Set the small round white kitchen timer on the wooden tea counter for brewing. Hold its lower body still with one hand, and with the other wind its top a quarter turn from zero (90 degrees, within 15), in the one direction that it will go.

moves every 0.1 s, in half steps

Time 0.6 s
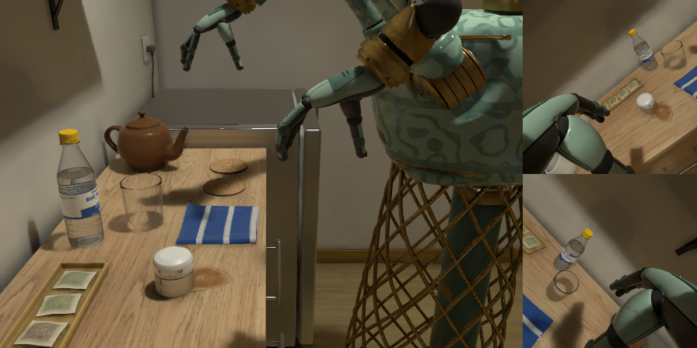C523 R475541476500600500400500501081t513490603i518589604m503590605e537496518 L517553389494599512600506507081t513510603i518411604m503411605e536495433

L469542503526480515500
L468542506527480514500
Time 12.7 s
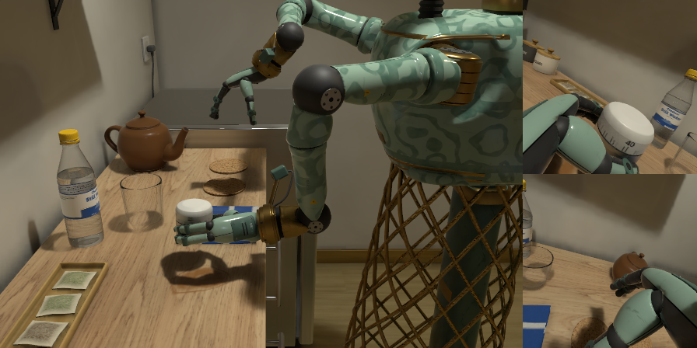C523 R483571491483595474415499553081t513489603i518590604m503590605e522521544 L469600424425529559563507577055t513494605i517427605m504426605e519539411

L476512418509488495500
L479522431509488495500
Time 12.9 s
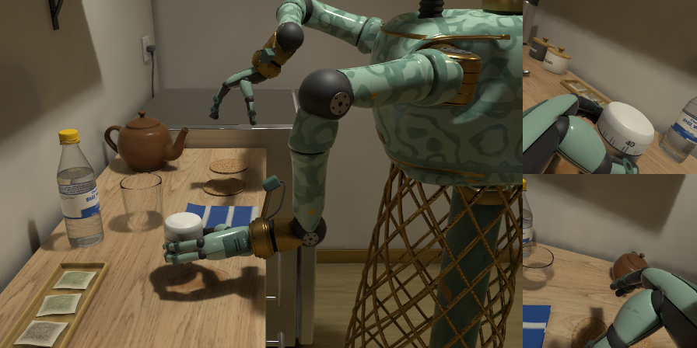C523 R483571491483595474415499553081t513489603i518590604m503590605e522521544 L466602415423528557560503580055t513494605i517427605m504426605e521540407

L483532449507492496500
L490536466t502466493
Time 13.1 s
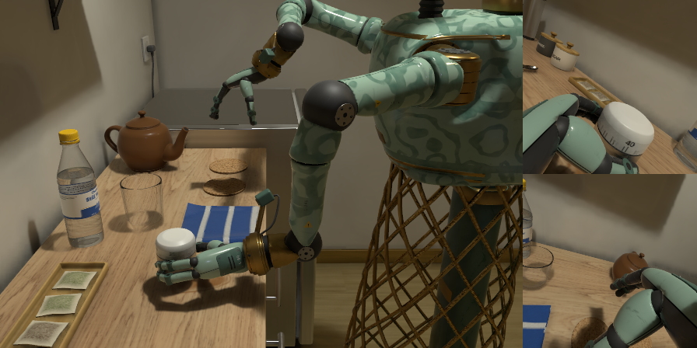C523 R483571491483595474415499553081t513489603i518590604m503590605e523521544 L464606409422527556558500581055t513494605i517427605m504426605e522543405

L496536483500498500500
L499528496
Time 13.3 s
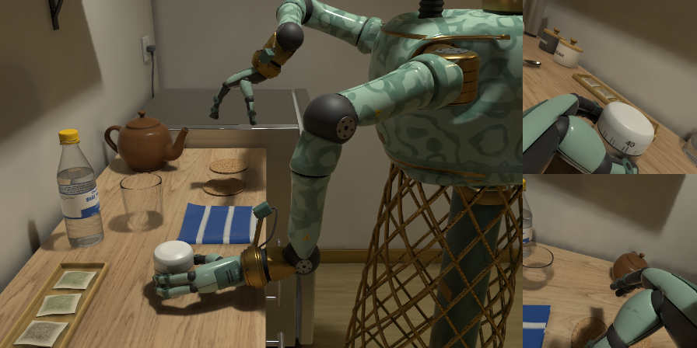C523 R483571491483595474415500553081t513489603i518590604m503590605e523521544 L463610408422527556558500581055t513494605i517427605m504426605e523548405

L501518502
L501508502
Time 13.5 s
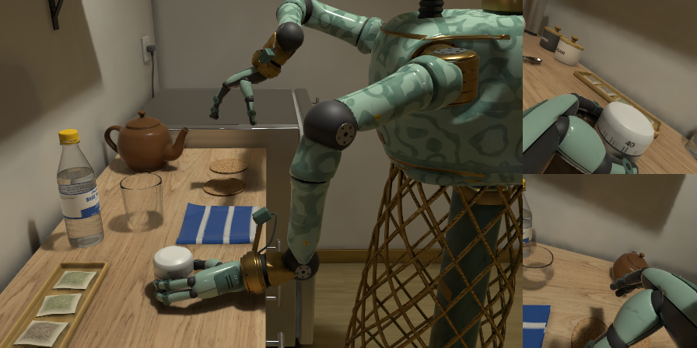C523 R483571491483595474415500553081t513489603i518590604m503590605e523521544 L463612408422527556558500581055t513494605i517427605m504426605e523550406

hold
L504500502
